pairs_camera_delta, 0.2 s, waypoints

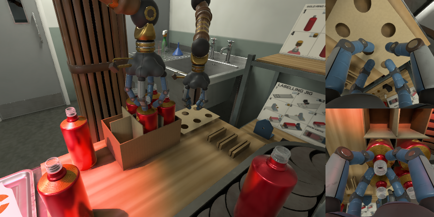R -57 -23 617, -2 87 49, 15 -48 86, 42, tips 0 -31 179, 31 0 179, 0 31 179, -30 0 178. L 162 -21 884, -1 87 49, -59 -40 70, 42, tips 0 30 179, 30 0 179, 0 -31 179, -31 0 179. Base. Camera 519, 1 -87 -49

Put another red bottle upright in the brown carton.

R: position x=+0 y=-7 z=-3 grip=+1 thumb thumb_x=+0 thumb_y=+0 thumb_z=+0 index index_x=+0 index_y=+0 index_z=+0 middle middle_x=+0 middle_y=+0 middle_z=+0 ring ring_x=+0 ring_y=+0 ring_z=+0 | L: position x=+0 y=+0 z=+0 thumb thumb_x=+0 thumb_y=+0 thumb_z=+0 index index_x=+0 index_y=+0 index_z=+0 middle middle_x=+0 middle_y=+0 middle_z=+0 ring ring_x=+0 ring_y=+0 ring_z=+0 | base forward=+0 left=+0 turn_left=+0.0
